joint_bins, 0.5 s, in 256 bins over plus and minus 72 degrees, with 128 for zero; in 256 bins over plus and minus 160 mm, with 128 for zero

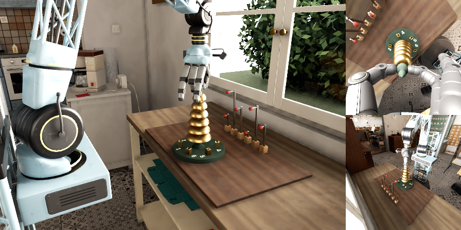R joints -18 12 -5 110 1 58 159, 605 125 272, 0 -1 -100, -84 -55 0, 21, tips 0 -25 157, 30 97 176, 0 18 160, -30 95 176. Torso joints 420. Base. Camera 41 -703 529, 45 83 -33, 88 -48 -2

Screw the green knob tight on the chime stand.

127 128 127 128 128 128 132 36 128 118 133 128 128 128 128 145 137 128 128 128 128 128 128 128
